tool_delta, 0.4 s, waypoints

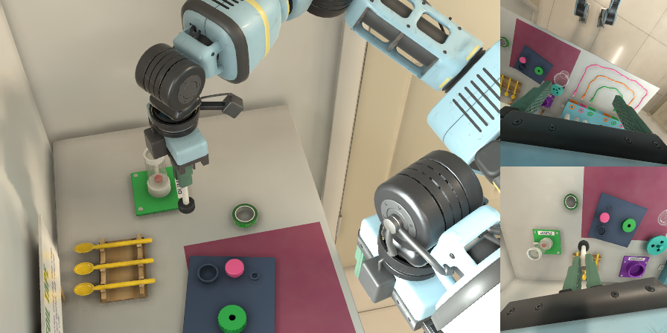R -109 877 683, 0 100 -1, 47 -1 -88, 9. L 153 720 370, 0 100 0, 41 0 -91, 110. Base. Camera 1087, 0 78 62, 100 1 0

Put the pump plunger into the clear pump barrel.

R501358496501500500491 L500500500 B500500500
